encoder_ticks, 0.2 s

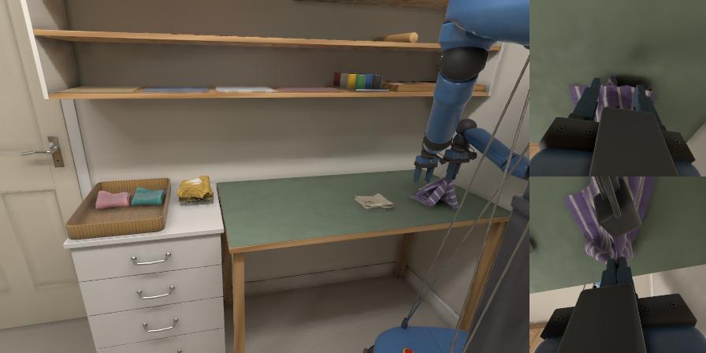R joints -25 4 111 -1 -112 12, 425 -56 151, 6 1 -100, 22 -98 0, 6. L joints -25 35 51 -1 -84 38, 586 -18 71, 4 1 -100, 21 -98 0, 55. Torso joints 766. Base. Camera -848 753 620, 93 2 -36, 3 -100 2
1760,2098,3310,2038,773,2187,6,1760,2443,2630,2032,1088,2477,55,766,0,0,2048

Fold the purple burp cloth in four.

1760,2098,3310,2038,772,2187,5,1759,2442,2634,2037,1078,2478,61,766,0,0,2048
